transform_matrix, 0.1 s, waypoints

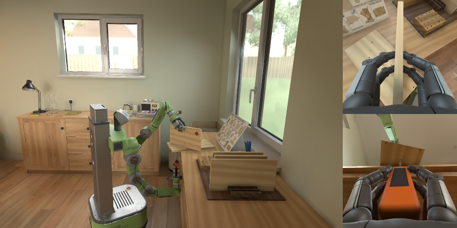R 482 -196 558, -1 3 100, -49 -87 2, 30, tips 18 -22 146, 18 23 146, -18 26 146, -18 -24 145. L 507 -248 902, 33 -61 -72, -88 -47 -1, 8, tips 19 10 145, 18 -14 145, -18 -14 145, -18 10 145. Base. Camera -367 -1579 1362, 49 85 -20, 87 -49 1
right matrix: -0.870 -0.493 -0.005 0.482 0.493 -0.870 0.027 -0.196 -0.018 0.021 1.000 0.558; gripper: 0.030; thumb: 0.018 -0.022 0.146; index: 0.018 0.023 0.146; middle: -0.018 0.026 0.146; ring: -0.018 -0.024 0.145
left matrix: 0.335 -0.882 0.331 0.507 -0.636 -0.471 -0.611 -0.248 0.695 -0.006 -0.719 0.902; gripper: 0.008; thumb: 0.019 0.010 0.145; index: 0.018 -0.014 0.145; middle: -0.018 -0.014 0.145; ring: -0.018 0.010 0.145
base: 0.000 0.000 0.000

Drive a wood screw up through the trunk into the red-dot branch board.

right matrix: -0.870 -0.492 -0.004 0.483 0.492 -0.870 0.027 -0.197 -0.017 0.021 1.000 0.564; gripper: 0.015; thumb: 0.018 0.010 0.130; index: 0.019 -0.026 0.114; middle: -0.017 -0.026 0.111; ring: -0.017 0.026 0.111
left matrix: 0.351 -0.880 0.321 0.511 -0.647 -0.476 -0.596 -0.249 0.677 0.001 -0.736 0.888; gripper: 0.000; thumb: 0.019 -0.025 0.121; index: 0.018 0.035 0.107; middle: -0.018 0.034 0.108; ring: -0.018 -0.036 0.108
base: 0.000 0.001 0.000
